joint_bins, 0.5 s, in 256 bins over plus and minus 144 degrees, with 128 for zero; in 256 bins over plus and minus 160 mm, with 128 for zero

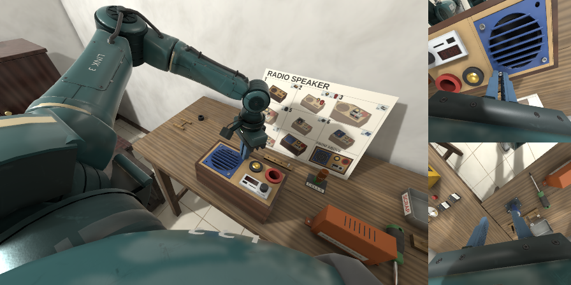R joints 118 90 -97 114 -81 108 -133, 334 -435 1063, 1 0 -100, 36 93 1, 49. L joints 109 41 -122 109 99 -67 30, 433 183 915, 0 0 -100, 52 85 0, 7. Torso joints 390. Base. Head 37 45. Camera 94 49 1320, 56 43 -71, 61 -80 0

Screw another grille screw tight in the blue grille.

128 128 128 128 128 128 128 113 127 129 130 129 127 126 76 41 128 128 128 128 128 128
